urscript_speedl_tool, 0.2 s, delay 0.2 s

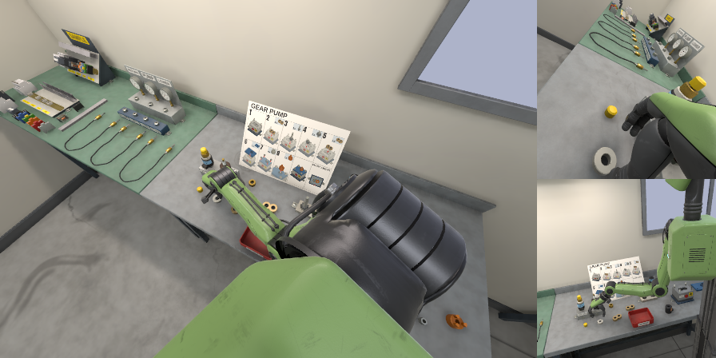R -224 722 398, 0 100 0, -68 0 73, 55, tips 15 12 124, 23 83 125, 6 83 125, -10 40 66. Head -43 58. Camera 1658, 0 84 54, 100 0 0

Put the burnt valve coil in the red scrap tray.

speedl(in_tool([-0.123, 0.080, -0.186, -0.01, 0.01, 0.37]), a=5)
rq_move(112)
set_thumb([0.000, 0.000, 0.000])
set_index([0.000, 0.000, 0.000])
set_middle([0.000, 0.000, 0.000])
set_ring([0.000, 0.000, 0.000])
set_head([0.00, 0.00])
